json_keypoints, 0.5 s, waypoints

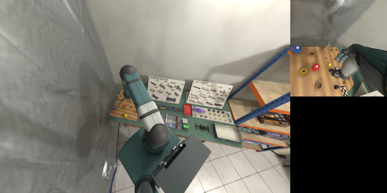R 615 -122 156, 4 0 -100, 96 -26 4, 35, tips 15 22 124, 24 72 125, 6 72 125. Base. Camera -4 125 1053, 45 -38 -81, -65 -76 0
{"arm": {"points": [609.8, -122.8, 276.2, 588.5, -115.4, 155.2, 641.3, -129.6, 157.4], "thumb": [14.8, 21.8, 124.1], "index": [23.7, 71.6, 125.1], "middle": [5.9, 71.6, 125.4]}, "base": [0.0, 0.0, 0.000]}

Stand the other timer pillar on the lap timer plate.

{"arm": {"points": [752.8, -86.8, 255.8, 729.8, -85.1, 134.8, 784.4, -92.3, 136.9], "thumb": [14.9, 21.9, 124.1], "index": [24.0, 71.8, 125.2], "middle": [5.9, 72.0, 125.4]}, "base": [-0.1, 0.0, 0.001]}
